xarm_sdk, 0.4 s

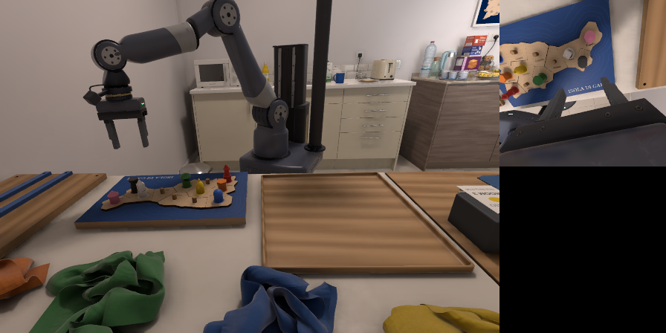R 527 -221 967, 0 0 -100, 52 -86 0, 70. Base. Camera 944 394 1170, -80 -45 -40, -47 88 -4
arm.set_servo_cartesian([526.7, -220.6, 966.8, -179.8, -0.2, 31.2])
arm.set_gripper_position(538)
base.move(0.0, 0.0, 0.0)

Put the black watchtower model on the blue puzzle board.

arm.set_servo_cartesian([512.9, -223.7, 973.9, -179.7, -0.1, 31.2])
